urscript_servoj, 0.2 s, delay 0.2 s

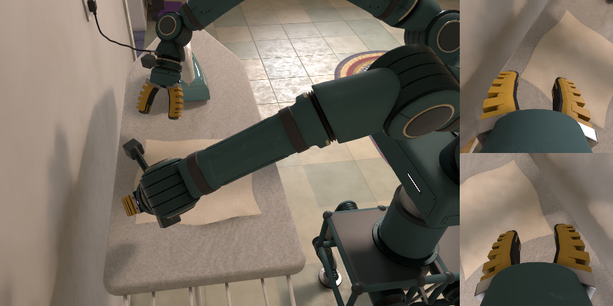R joints 0 55 -11 66 37 50 82, 737 -135 965, 27 59 -76, 92 -38 3, 53. L joints 1 59 -8 59 33 53 87, 752 131 964, 25 -60 -76, -92 -38 0, 53. Torso joints 105. Camera 671 619 1514, -10 -73 -68, -99 13 0
servoj([-0.0018, 0.9659, -0.1875, 1.1546, 0.6385, 0.8654, 1.4329]) # right
rq_move(99) # right
servoj([0.0252, 1.0283, -0.1461, 1.0276, 0.5812, 0.9324, 1.5153]) # left
rq_move(99) # left
set_torso([0.105])

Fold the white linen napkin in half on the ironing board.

servoj([0.0137, 1.0761, -0.1888, 1.0213, 0.6312, 0.9193, 1.4576]) # right
rq_move(103) # right
servoj([0.0385, 1.1546, -0.1439, 0.8559, 0.5555, 1.0163, 1.5016]) # left
rq_move(103) # left
